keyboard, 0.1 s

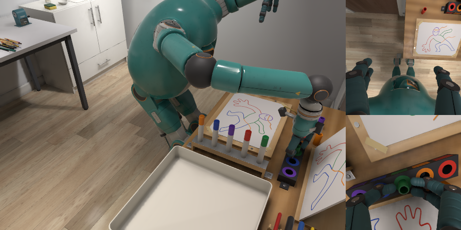R 379 592 594, 5 100 4, 71 -7 70, 27, tips 0 -23 129, 12 21 131, -12 22 131. L 353 297 1028, 0 100 0, -51 0 -86, 126, tips 0 75 145, 12 -74 147, -12 -74 147. Base. Camera 1424, -1 60 80, 100 1 0

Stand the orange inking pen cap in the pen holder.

R> r5
